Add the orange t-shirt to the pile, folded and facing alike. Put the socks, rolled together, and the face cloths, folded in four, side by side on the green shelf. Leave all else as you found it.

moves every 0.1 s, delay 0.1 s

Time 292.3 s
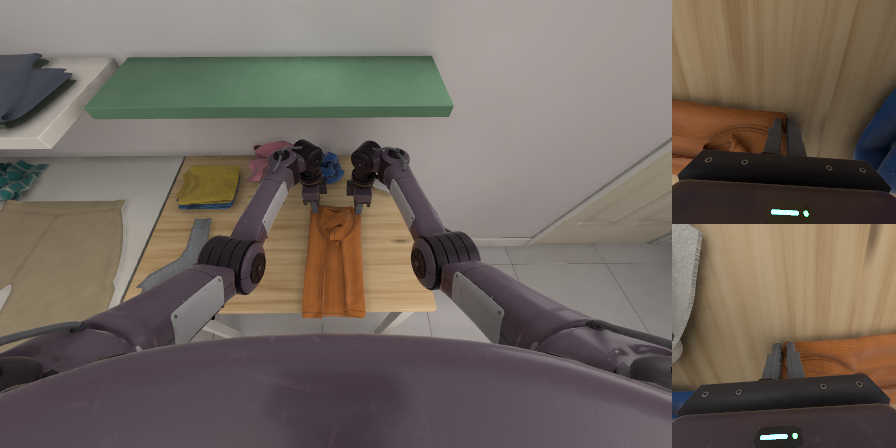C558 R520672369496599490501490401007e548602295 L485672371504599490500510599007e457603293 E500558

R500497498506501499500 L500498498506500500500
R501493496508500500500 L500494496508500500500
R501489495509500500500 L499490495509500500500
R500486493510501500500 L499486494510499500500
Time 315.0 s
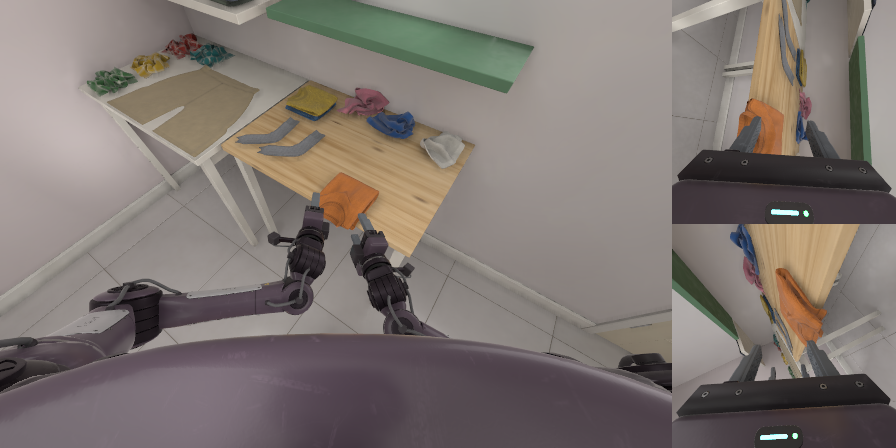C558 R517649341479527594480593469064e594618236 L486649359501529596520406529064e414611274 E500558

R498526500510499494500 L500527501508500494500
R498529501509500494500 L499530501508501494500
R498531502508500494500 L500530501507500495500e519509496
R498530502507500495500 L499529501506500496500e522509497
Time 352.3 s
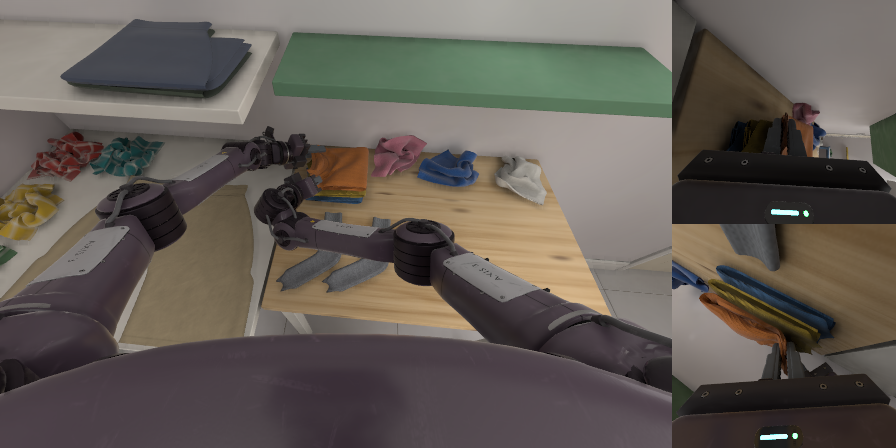C558 R488644379542546578419558509008e538597296 L492644410578538549546411495007e427584304 E500558

hold
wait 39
R499501498 L499501498500500501500
R497503498499500501500 L497502498500500502500
R496505498 L496503498501500502500
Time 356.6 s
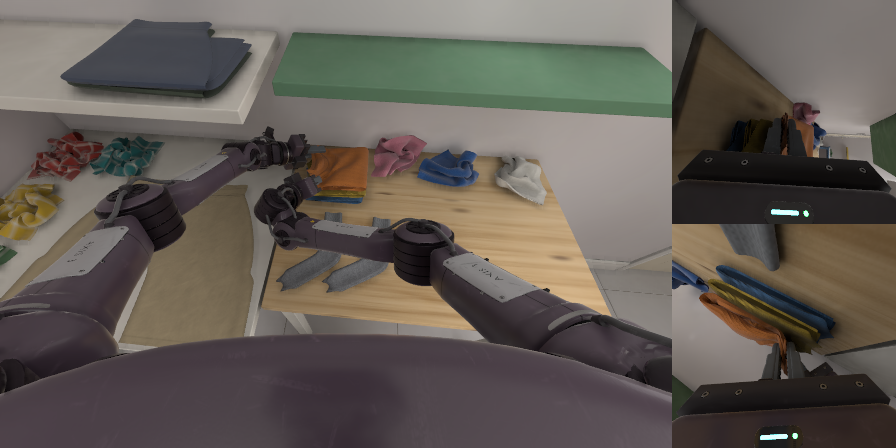C558 R488644379542546578419558509008e538597295 L492644410578538549546412495007e427584304 E500558

R495506497 L494505498501500503500
R494507497499500502500 L494506498
R495507498 L494507498499499503500
R497507498 L496506498
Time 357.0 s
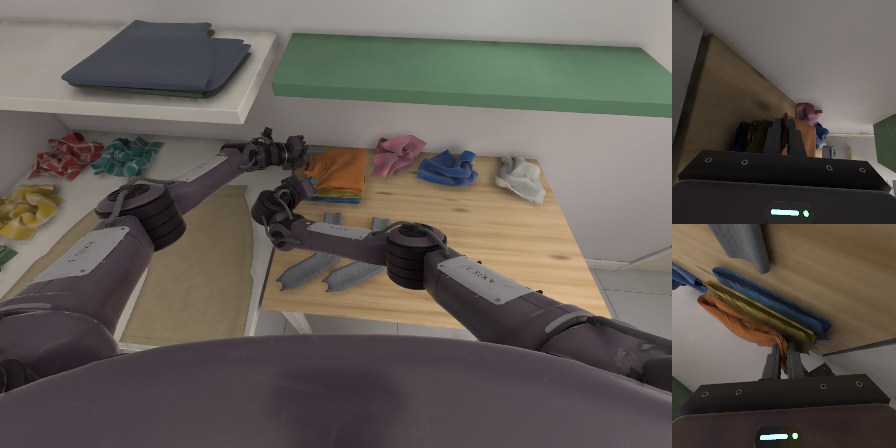C558 R486645379542546578419558510008e534597295 L490645411578539550548412494007e427584305 E500558

L497505498499500502500
hold
hold
hold
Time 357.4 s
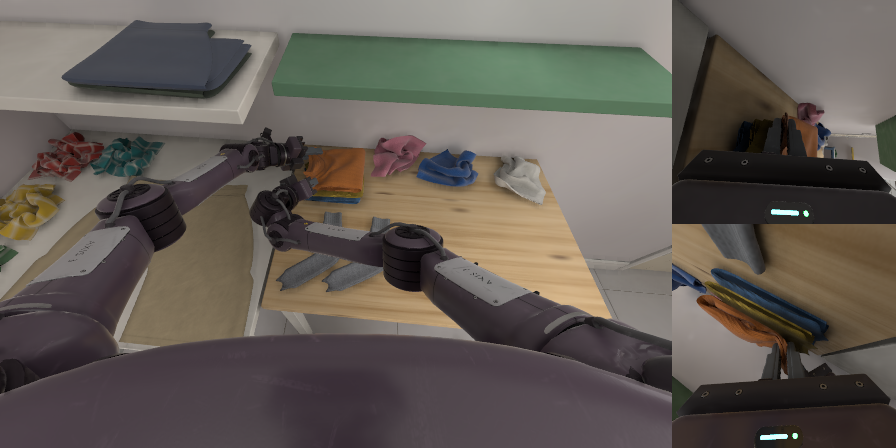C558 R485646379542546578419558510008e533597294 L489646411577540550549413494007e427584305 E500558

R499507497497499502512 L496505498499500502512
R498509497497498502500 L495506498
L494507498
R500508497497500502500
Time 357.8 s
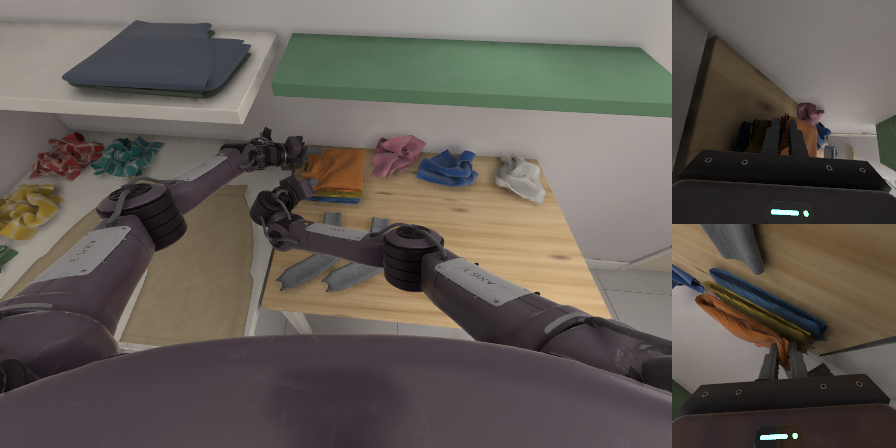C558 R484646379541547578419557508018e533597295 L488646411577540550549413494017e427584306 E500558

hold
L497508498498499502500
R500507496 L494508498
R498506493 L491508497
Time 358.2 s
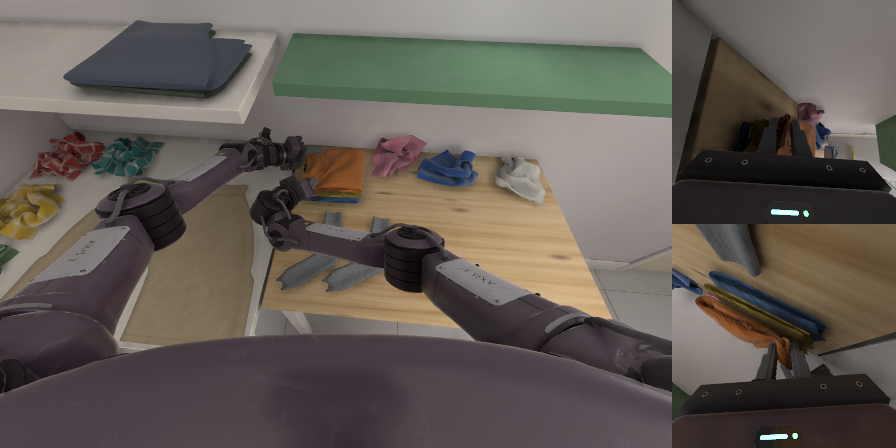C558 R484646379540548578418556508018e534598294 L488646411577540550549413494017e427584306 E500558

R495505490 L487507495
R493504486 L483506494
R492503483 L481505494
R492502483 L482504495
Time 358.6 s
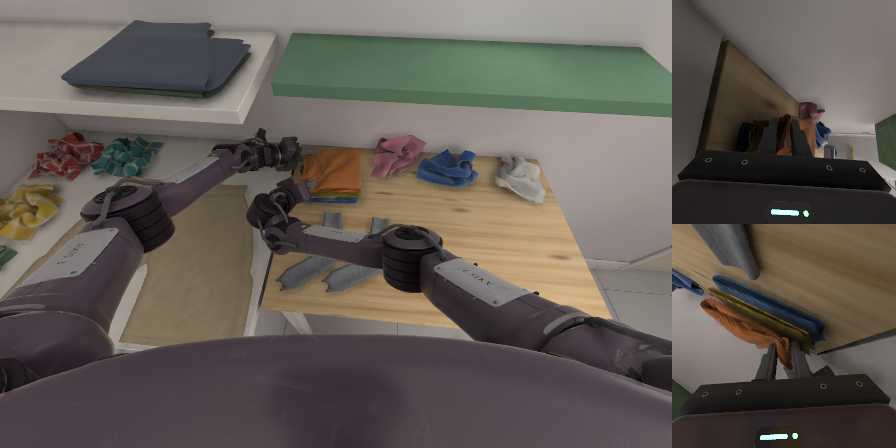C558 R483646376541547578418556509019e533597294 L484645409577540549549413495017e423584304 E500558

R494499484 L485502496
R496497485 L487501496
R498495486 L487499494
R498492487 L487496492
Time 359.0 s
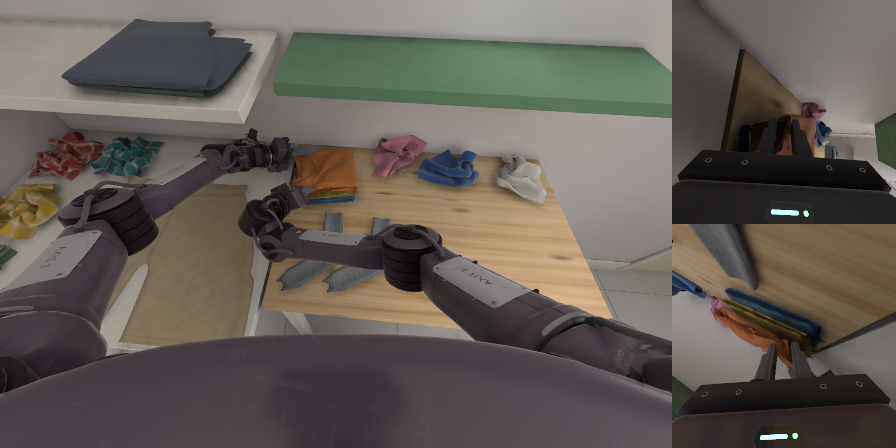C558 R480645369540549577418556507020e534597293 L478645407577541549550413495019e417583301 E500558

R498490488 L487493492
R499490488 L489491493
R500490489 L492490494
R500491490 L494491494
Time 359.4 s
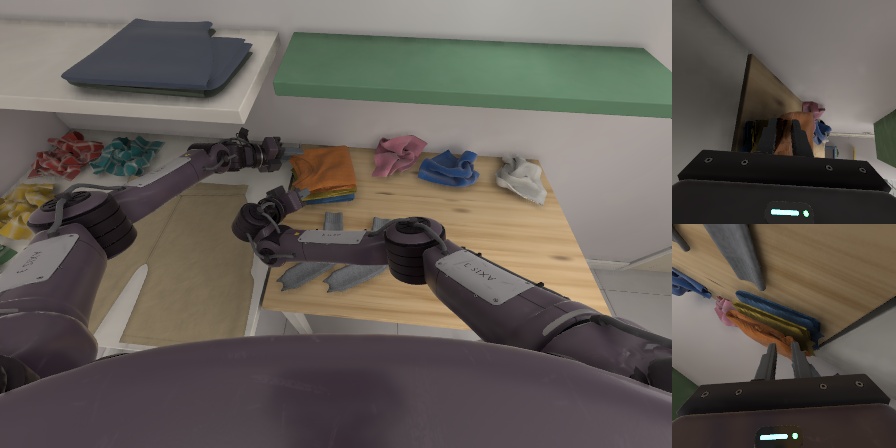C558 R479642364540549577418556507020e535595296 L473642404576542550551414496019e411581298 E500558

R500492492 L495492495
R501493493 L495493495
hold
L500498498
